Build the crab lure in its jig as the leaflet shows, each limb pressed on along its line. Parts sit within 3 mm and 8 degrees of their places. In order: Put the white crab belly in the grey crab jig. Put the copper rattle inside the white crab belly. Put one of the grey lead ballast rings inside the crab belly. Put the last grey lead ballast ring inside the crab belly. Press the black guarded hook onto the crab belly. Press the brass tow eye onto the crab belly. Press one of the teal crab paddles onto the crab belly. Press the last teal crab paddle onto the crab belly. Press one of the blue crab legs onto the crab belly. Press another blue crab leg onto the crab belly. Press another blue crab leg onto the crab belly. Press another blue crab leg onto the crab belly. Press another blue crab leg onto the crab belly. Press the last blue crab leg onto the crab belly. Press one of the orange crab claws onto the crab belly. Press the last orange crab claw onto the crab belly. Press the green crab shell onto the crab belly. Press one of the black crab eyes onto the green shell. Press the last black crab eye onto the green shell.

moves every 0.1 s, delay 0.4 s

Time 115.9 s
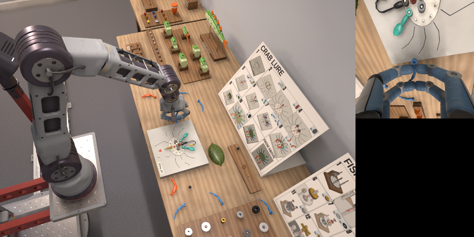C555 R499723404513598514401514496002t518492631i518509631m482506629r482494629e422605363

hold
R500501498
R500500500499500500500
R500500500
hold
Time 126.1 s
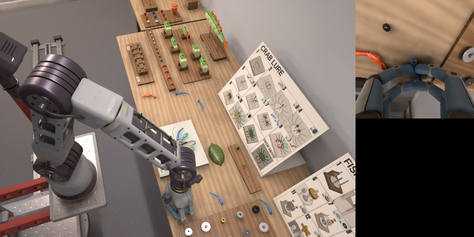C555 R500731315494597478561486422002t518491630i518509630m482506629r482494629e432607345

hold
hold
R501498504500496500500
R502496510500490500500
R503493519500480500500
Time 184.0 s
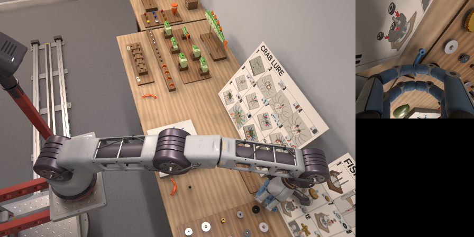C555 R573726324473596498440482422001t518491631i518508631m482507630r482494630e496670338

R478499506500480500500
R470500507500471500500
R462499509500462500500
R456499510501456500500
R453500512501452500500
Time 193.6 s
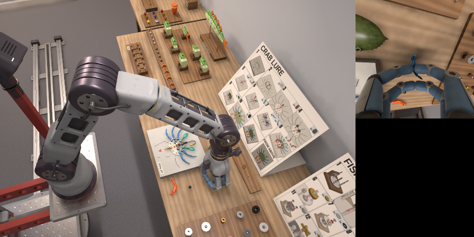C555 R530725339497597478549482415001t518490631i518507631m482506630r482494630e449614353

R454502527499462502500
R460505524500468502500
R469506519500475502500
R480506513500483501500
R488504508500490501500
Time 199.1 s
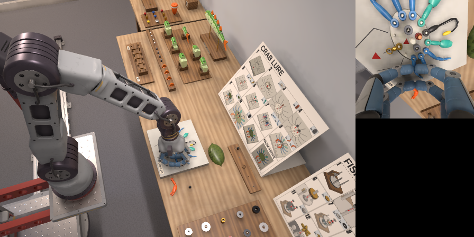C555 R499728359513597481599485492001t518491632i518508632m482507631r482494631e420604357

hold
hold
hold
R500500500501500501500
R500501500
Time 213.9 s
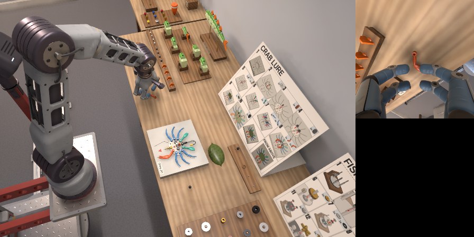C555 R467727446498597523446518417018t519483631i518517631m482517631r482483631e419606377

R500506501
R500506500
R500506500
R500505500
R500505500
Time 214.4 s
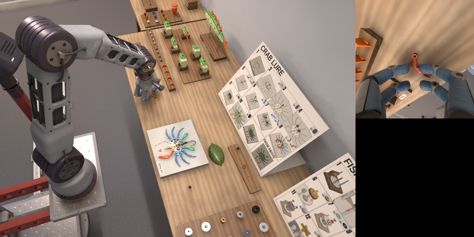C555 R467730447499597523444518419018t519483631i518517631m482517631r482483631e421607378

R500504500
R500505500
R500500500
hold
hold
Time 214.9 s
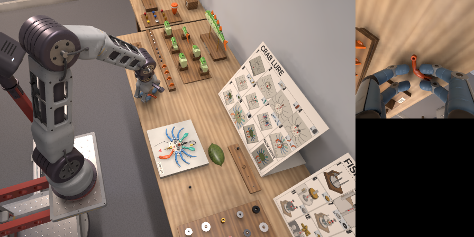C555 R467733447499597523444518419017t519483631i518516630m482517631r482483631e422608380

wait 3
Rt500504500i500498501m500497500r500503500
Rt500506500i500495500m500495500r500505500
Rm500495500r500505500
Rt500504500i500495500m500495500r500505500
Rt500503500i500495500m500495500r500505500
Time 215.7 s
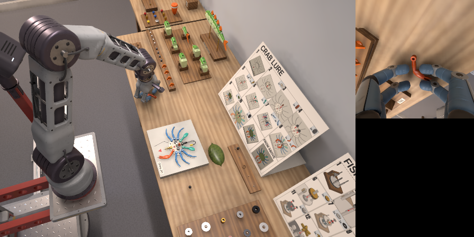C555 R467733447499597523444518419016t519484631i518516630m482516631r482483631e422608380

Rt500503500i500495500m500495500r500505500
Rt500503500i500495500m500495500r500505500
Rt500500499i500499499m500499499r500501499
Rt500502497i500496497m500497497r500503497
Rt500503497i500495496m500496497r500504497
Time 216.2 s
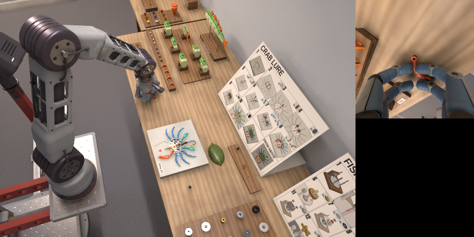C555 R467733447499597523444518419003t519491631i518509631m482509631r482491631e422608380

R500498500i500494497m500495498r500505498
R500494500m500496498r500504498
R500489500
R500484500
R500484500
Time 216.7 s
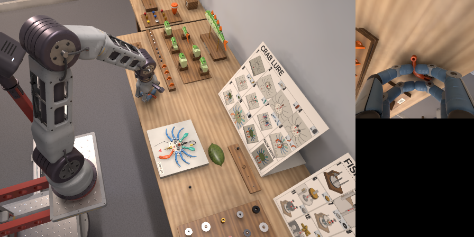C555 R467733447499597523444518419002t519491630i518509630m482506630r482494630e422608379

R500489500
hold
hold
hold
R501499496
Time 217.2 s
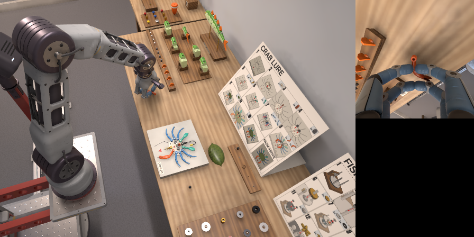C555 R467726447499597523444519419002t519490630i518508631m482506630r482494630e419606376

R503496490500499500500
R506494479500498500500
R508493469500497500500
R510492458500496500500
R513493450499496500500
R515496442499495501500
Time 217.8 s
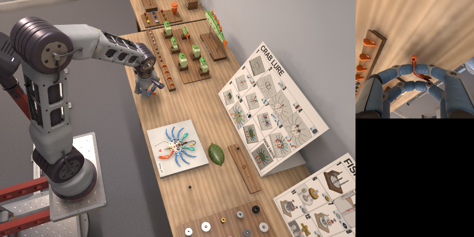C555 R468725444499597523445519419002t519490630i518508631m482506630r482494630e418605374

R516499439499494501500
R516500438499494500500
R516500438498494500500
R515502441498494500500
R514504446498495500500
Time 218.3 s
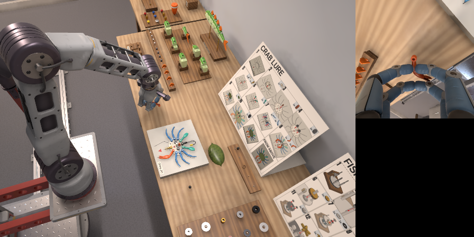C555 R474722421496597523451518415002t519490630i518508631m482506630r482494630e414603363

R512506455499496500500
R510506465499497500500
R507506477499497500500
R504504487
R502503494
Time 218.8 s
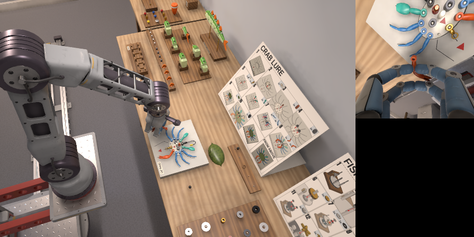C555 R482723391494598521459517410002t519490630i518508631m482506630r482494630e415603357

R501501498499500500500
hold
R500500500
hold
hold
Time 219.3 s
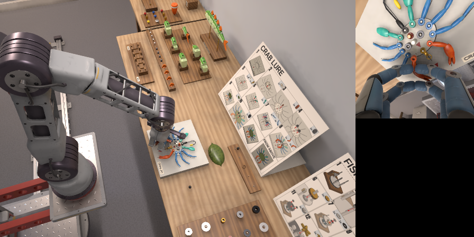C555 R484725383493598521462517409002t519490630i518508631m482506630r482494630e417603356

R501500499500500502500
R501501499
hold
R500502500
R500503500
R500504500
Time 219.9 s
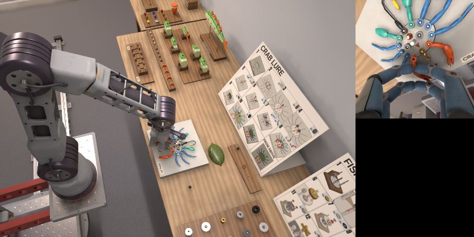C555 R485726382491598520462515409002t519490630i518508631m482506630r482494630e418603356

R500504500
R500504500
R500503500
R500504500
R500504500
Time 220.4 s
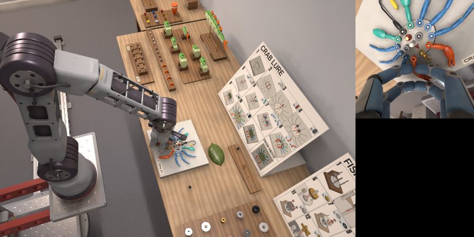C555 R484727382491598520462515409002t519491630i518508631m482506630r482494630e419604356

R500505500
R500504500
R500504500
R500500500
hold
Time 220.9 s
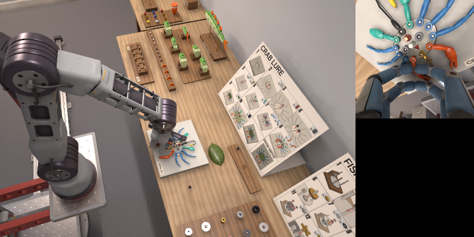C555 R484729382491598520462515409002t519490630i518508630m482506630r482494630e420604356

hold
hold
hold
hold
Rt500502499i500497498m500498499r500502499
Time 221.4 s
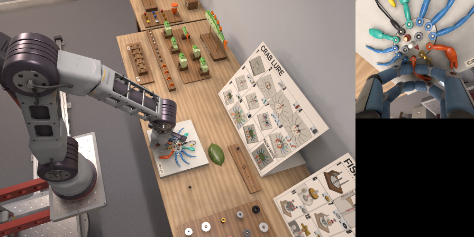C555 R484729382491598520462515409002t519490630i518508630m482507630r482493630e420604356

Rt500501500i500499500m500499500r500501500
Rt500499500i500501500m500501500r500499500
hold
Rt500498500i500502500m500501500r500499500
Ri500502500m500501500r500499500
Rt500495500i500505500m500504500r500496500
Rt500494501i500508501m500507500r500493500
Rt500494500i500508501
Ri500507501
Ri500506502m500502501
hold
Rt500501501
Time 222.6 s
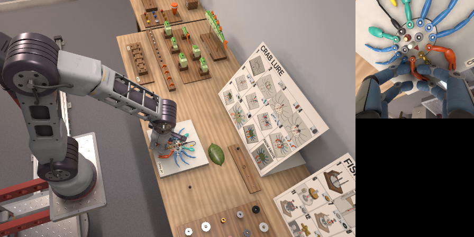C555 R484729382491598520462515409015t519483630i518514629m482513630r482487630e420604356

R500500500m500501500
R500498500t500502501i500502503
R500494500
R500491500t500501500
R500489500t500501499i500498499
R502489499t500498499i500500498m500503500r500496500
R506491498500498500500t500494500i500504499m500507500r500493501
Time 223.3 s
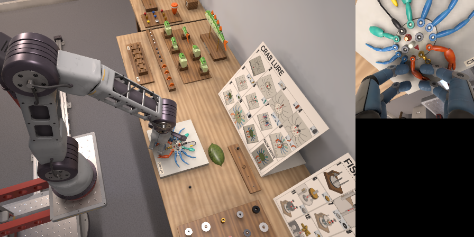C555 R484728382491598520462515409019t519483631i518518631m482515631r482485630e420604356

R514493497499495500500t500492500i500506499m500508500r500492500
R524493495497492499500i500505500r500494500
R535493493496488498500
R547493490495484497500
R556495488495480496500
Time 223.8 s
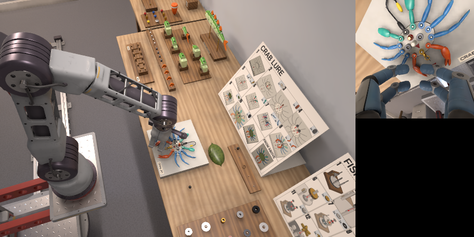C555 R486723382491598520464515408024t519480631i518520631m482519631r482481631e418603356

R561498487495478496500
R562501486495478495500
R560504487495479494500
R553504488496481494500
R544506490497485495500
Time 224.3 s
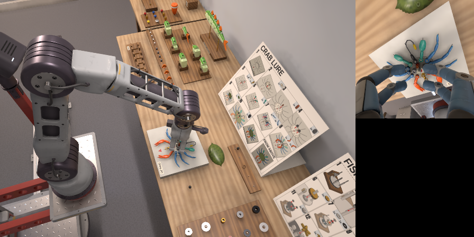C555 R507720377492599510489509401032t519476630i518524631m482524631r482476630e435608358

R534506492497489496500
R522506496498493497500
R512504498499495498500
R505502499
hold
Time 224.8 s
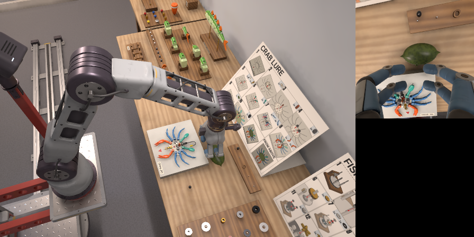C555 R534722371497600502522502402032t519476630i518524631m482524631r482476630e452617359

hold
hold
R499501500
R499503500
R500505500
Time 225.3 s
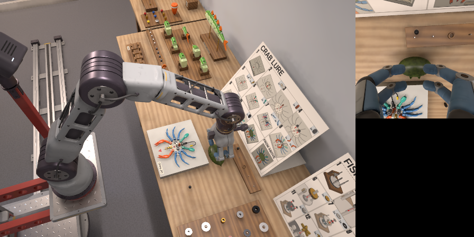C555 R539723370499600500527500404032t519476630i518524631m482524631r482476630e455618359

R500506499
R500506499500500499500
R499506500
R500506500
R500507500
R500507499
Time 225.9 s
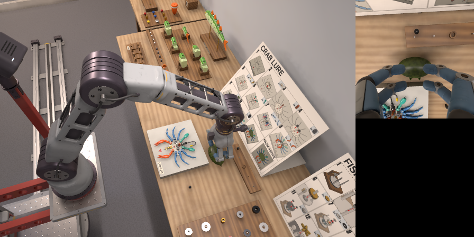C555 R538725370499600500527500404032t519476630i518524631m482524631r482476630e455618359

R500506500
R500506500
R500506500
R500506500
R500505500
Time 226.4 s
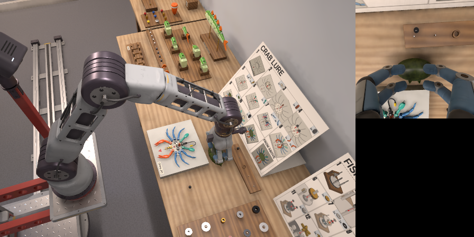C555 R538729370500600500527500404032t519476630i518524631m482524631r482476630e456619359

R500500500
Rr500500501
hold
hold
hold
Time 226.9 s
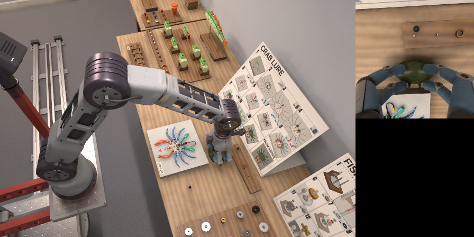C555 R538730370500600500527500404032t519476630i518524630m482524630r482476630e457619359

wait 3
R500501501
R501501503
R501501507
R502501511
R503501513
R504501515
R503501516
R503501516
R504501516r500499501
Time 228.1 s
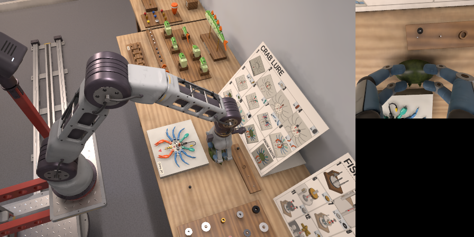C555 R539730373500600500527500404033t519476630i518524631m482524630r482476630e458620361

R504501516
R504501515
R503501513
R502501511r500498501
R501501507
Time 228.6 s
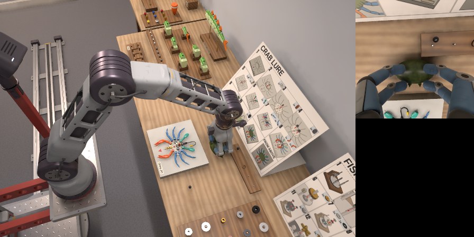C555 R541731380500600500527500404033t519476630i518524631m482524630r482477630e459622365

hold
hold
hold
R500496500
R500492501500499500500t500499500i500502500m500502500r500496501
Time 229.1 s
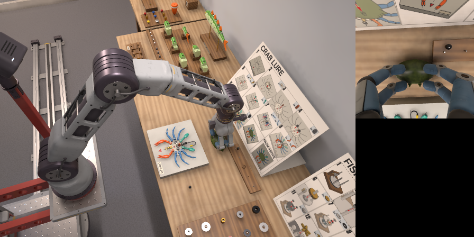C555 R542731386500600500527500404033t519476630i518524631m482524630r482476630e460623367

R499490500500494500500t500495500i500506500m500506500r500494500
R499491499500486500500t500492501i500509501m500509501r500492500
R499489498500475500500t500491504i500509504m500509504r500492503
R499487498500464500500
R499487498500454500500
R500490498500448500500
